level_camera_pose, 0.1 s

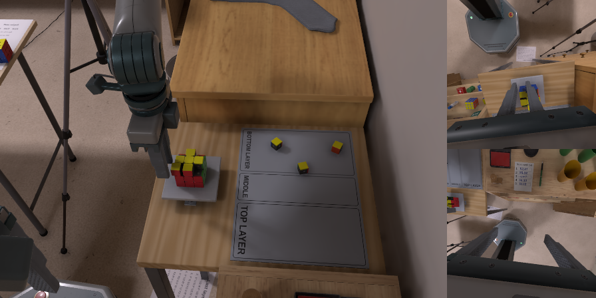R -212 406 102, 0 100 0, -17 0 -99, 128. L -147 654 505, 0 100 0, 9 0 100, 24. Base. Camera 1603, -4 77 64, 100 5 0
R447602276500600500483500401128 L463664376500600500509500600024 B500500500

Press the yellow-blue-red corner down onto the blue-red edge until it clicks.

L462664376500600500509500600024
